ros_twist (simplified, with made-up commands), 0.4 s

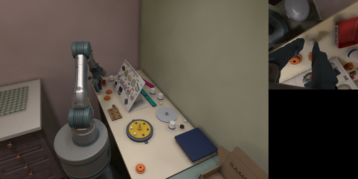R 116 573 49, 7 12 -99, 50 85 14, 29. Base. Camera 225 -744 1022, 13 78 -61, 99 -16 0

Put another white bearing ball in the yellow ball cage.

twist: {linear: {x: 0.002, y: -0.004, z: -0.020}, angular: {x: 0.00, y: 0.00, z: 0.00}}
gripper: {position: 0.029}
cmd_vel: {linear: {x: 0.000, y: 0.000}, angular: {z: 0.000}}
